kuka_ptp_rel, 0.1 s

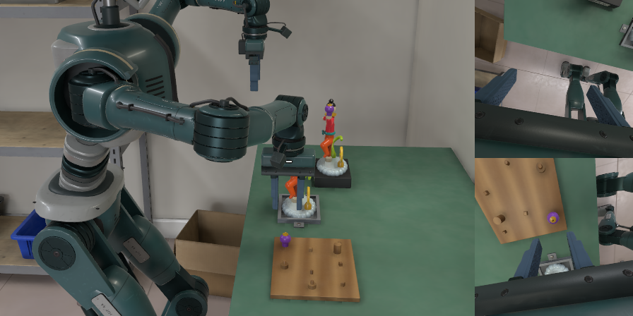R joints 90 37 -100 109 -93 81 -17, 417 -127 105, 0 0 -100, -100 2 0, 40. L joints -7 109 18 126 -69 87 -140, 325 343 252, 0 0 -100, 0 -100 0, 110. Torso joints 370. Base. Camera 413 -1366 702, -8 93 -37, 100 8 -1

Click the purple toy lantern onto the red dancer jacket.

R: PTP_REL {A1 -1.31, A2 0.34, A3 -0.77, A4 -0.17, A5 -1.50, A6 -1.18, A7 -0.16}
L: PTP_REL {A1 0.01, A2 -0.05, A3 -0.05, A4 0.06, A5 -0.07, A6 -0.02, A7 0.04}
